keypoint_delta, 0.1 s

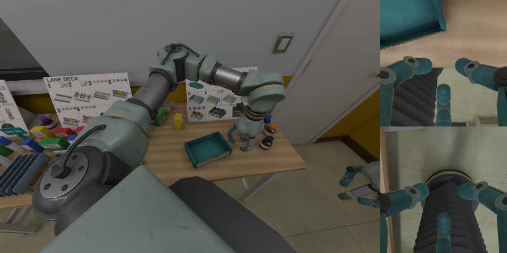R 485 420 112, 0 100 0, -23 0 -97, 40, tips 0 -28 147, 24 14 146, -24 14 147. L 200 420 299, 0 100 0, 80 0 60, 32, tips 0 24 147, 21 -12 147, -20 -12 146. Base. Head 39 47. Camera 1409, 0 73 68, 100 0 0

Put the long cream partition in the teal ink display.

R500500500501500504499500496t500500500i500500500m500500500 L480500519494500502504501504t500498500i499501500m501500500 B500500500 E499500
